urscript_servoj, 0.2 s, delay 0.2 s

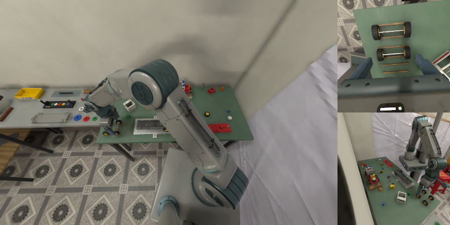R joints -62 44 20 88 -17 51 -20, 206 570 60, 0 0 -100, 95 31 0, 104. Torso joints 457. Base. Camera -9 187 675, 52 14 -84, 28 -96 1
servoj([-1.0877, 0.7632, 0.3445, 1.5305, -0.3050, 0.8892, -0.3520])
rq_move(14)
set_torso([0.457])
set_base([0.000, 0.000, 0.0000])

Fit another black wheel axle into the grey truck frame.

servoj([-1.0904, 0.7793, 0.3397, 1.5355, -0.3110, 0.8662, -0.3479])
set_base([0.000, 0.000, 0.0003])
